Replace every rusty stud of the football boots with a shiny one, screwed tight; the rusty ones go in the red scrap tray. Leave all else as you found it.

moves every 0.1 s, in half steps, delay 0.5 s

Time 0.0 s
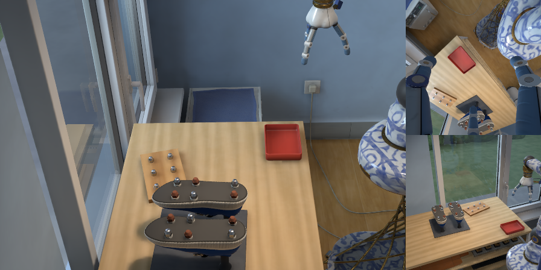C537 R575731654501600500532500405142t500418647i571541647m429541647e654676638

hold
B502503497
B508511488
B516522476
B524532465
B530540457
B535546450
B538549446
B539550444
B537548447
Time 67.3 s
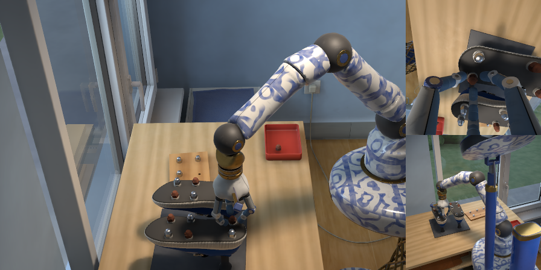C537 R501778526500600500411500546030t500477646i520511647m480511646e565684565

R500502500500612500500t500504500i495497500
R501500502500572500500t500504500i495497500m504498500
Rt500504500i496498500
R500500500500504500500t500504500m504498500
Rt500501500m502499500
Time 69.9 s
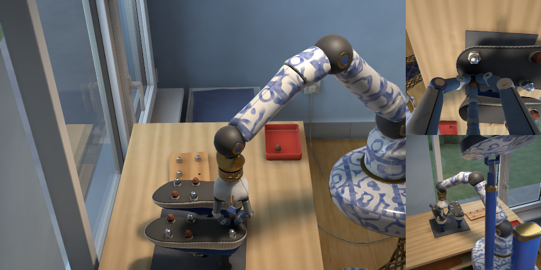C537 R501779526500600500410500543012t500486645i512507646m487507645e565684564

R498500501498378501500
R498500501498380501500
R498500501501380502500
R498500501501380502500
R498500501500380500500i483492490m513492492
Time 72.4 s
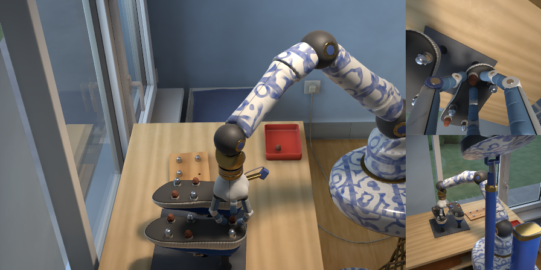C537 R501778526500600500465500406030t500477647i520511647m480512646e560686574

R500500500500620500500
R501500502500620500500
R500500500500620500500
R500500500499620498500
R500500500499622498500
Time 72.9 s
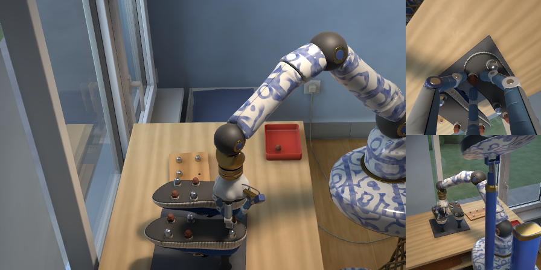C537 R501778526500600500400500492030t500477647i520511647m480512646e564684567

R500504500500620500500
R502506499500620500500t500503500i498499500m502499500
R500504500500622500500t500505500i496498500m504498500
R500502500500614500500t500505500i496498500
R500502500500572500500t500505500i496498500m504498500
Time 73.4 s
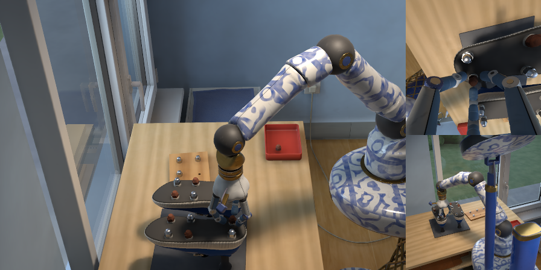C537 R501778526500600500440500580030t500477647i520511647m480512646e566684562

Rt500504500i496498500m504497500
Ri496498500m504497500
Rt500503499i495497498m504497498
R500498500502492499500t500508496i489494494m510494494
R500500500500450500500t500513493i483490490m516491490
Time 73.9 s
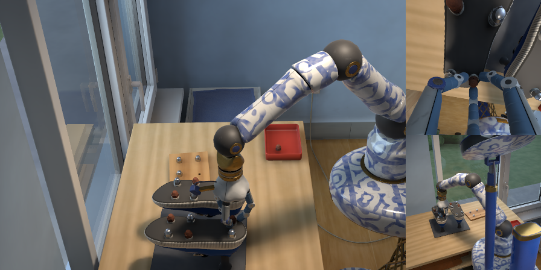C537 R501779526500600499550500587021t500482647i517510647m483510646e570684555

R500500500500406500500t500513493i484491490
R501498502501384502500m516492491
R500498500501380502500
R500496500500378500500
R498498501500380500500e484500532
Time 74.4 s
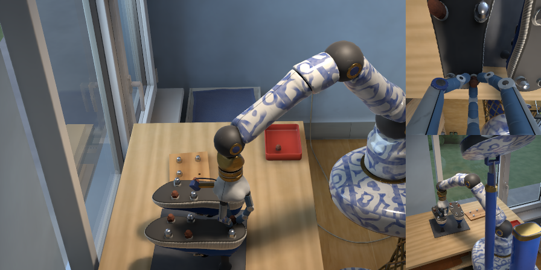C537 R501779526500600500552500586016t500485647i514508647m486508646e569684555

R498498501500380500500
R498496501498380501500
R498498501500380500500
R498498501500378500500
R498498501500378500500
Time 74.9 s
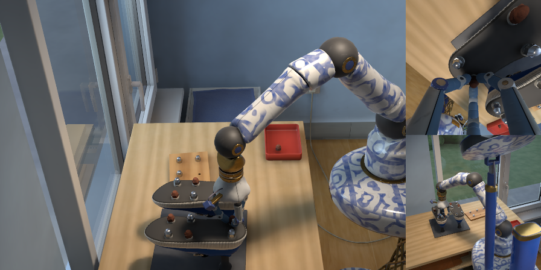C537 R502779526500600500455500589013t500486646i513507646m487508646e567684560

R498498501498380501500
R498498501498380501500
R498498501500380500500
R499498498500380500500
R499496498500378500500m513491492
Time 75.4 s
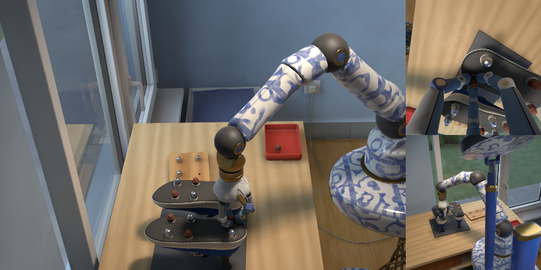C537 R502779526500600500400500499013t500486646i513507646m487507646e563685567

R500496500498378501500
R500498500499380503500e481516531
R500498500501380502500
R500498500500378500500t500509495i487495493m510493494
R500498500500380500500t500503499i496498498m504498498
